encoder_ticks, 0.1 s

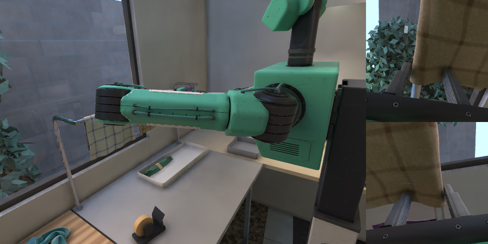R joints 67 30 -75 112 -15 -78 -11, 709 -82 475, 100 0 -1, 1 1 100, 55. L joints 98 34 -112 115 -4 -80 18, 706 116 478, 100 0 -1, -1 0 -100, 54. Torso joints 797. Base. Camera -40 773 730, 56 -75 -34, -81 -58 -5
2808,2393,1196,3323,1876,1166,1923,55,3166,2432,776,3353,2003,1132,2257,54,797,0,0,2048

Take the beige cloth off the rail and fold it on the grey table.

2811,2393,1199,3326,1881,1163,1919,52,3169,2433,780,3353,2008,1134,2254,51,797,0,0,2048
